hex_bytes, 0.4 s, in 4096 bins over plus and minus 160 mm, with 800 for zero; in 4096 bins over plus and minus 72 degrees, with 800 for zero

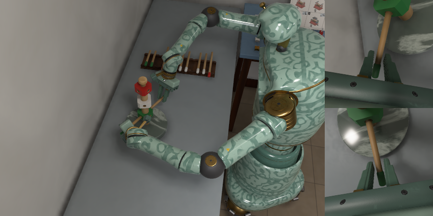R -12 1129 987, -22 94 -26, -76 0 66, 21. L -162 1130 810, -28 66 69, 53 71 -46, 21. Base. Camera 1232, -1 77 63, 100 1 0

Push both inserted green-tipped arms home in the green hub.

6AE8067B98007057F5CE26A98007B67FA7027FBCE2800800800
